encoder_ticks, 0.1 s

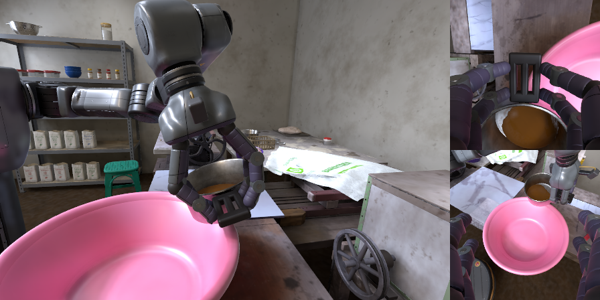R joints 68 52 -32 121 105 -76 82, 584 -42 1150, 24 78 -58, 96 -27 4, 151, tips 22 -87 176, 22 87 176, -22 87 176, -22 -87 176. L joints 87 28 -62 59 -121 93 -112, 836 175 969, 37 9 -92, -67 -67 -33, 40, tips 22 29 175, 22 -31 175, -22 -30 176, -22 30 176. Torso joints 481. Camera 1009 -94 1136, -54 80 -26, 83 56 3
2818,2636,1681,3424,3242,1178,2975,151,22,-87,176,22,87,176,-22,87,176,-22,-87,176,3038,2362,1337,2721,670,3111,770,40,22,29,175,22,-31,175,-22,-30,176,-22,30,176,481

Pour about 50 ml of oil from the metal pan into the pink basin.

2817,2638,1681,3425,3242,1179,2976,151,22,-87,176,22,87,176,-22,87,176,-22,-87,176,3051,2350,1291,2811,610,3118,844,26,22,-3,161,22,16,153,-22,17,152,-22,-16,152,481
